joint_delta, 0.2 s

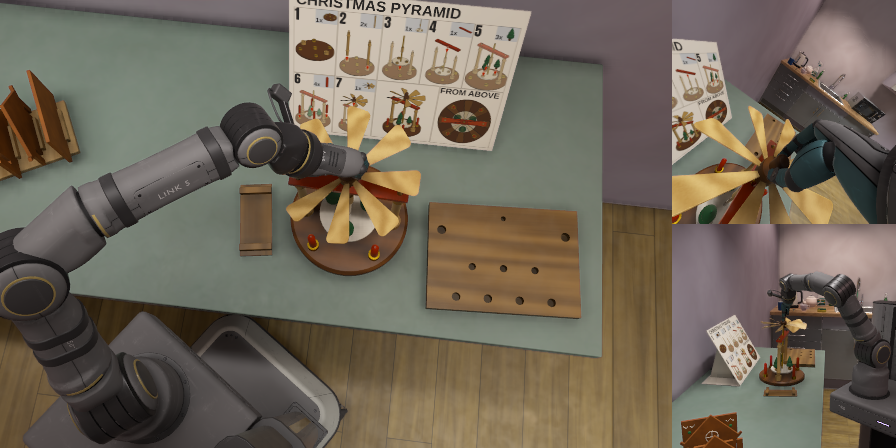R joints 19 32 -88 93 9 52 54, 21 -476 305, 6 -18 -98, -87 -48 4, 5, tips 12 28 105, 13 53 105, 6 38 52. Torso joints 594. Base. Camera -192 -213 1192, 18 -20 -96, -76 -65 -1

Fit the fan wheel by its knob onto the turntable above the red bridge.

R531495523482513524497495t502515495i502487496m500500500 B500500500
